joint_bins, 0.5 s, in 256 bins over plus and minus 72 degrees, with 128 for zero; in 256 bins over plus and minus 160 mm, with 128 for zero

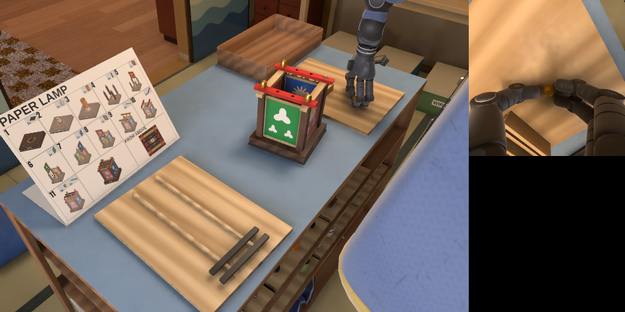R joints 84 58 -124 83 -51 1 -36, 708 -598 17, 0 0 -100, -88 47 0, 23, tips 0 -24 159, 15 22 160, -15 22 160. Torso joints 919. Base. Camera 29 404 797, 60 -43 -68, -58 -81 0

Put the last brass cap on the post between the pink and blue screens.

127 128 128 127 129 128 128 26 128 132 128 128 125 129 128 125 128 128 128 128 128
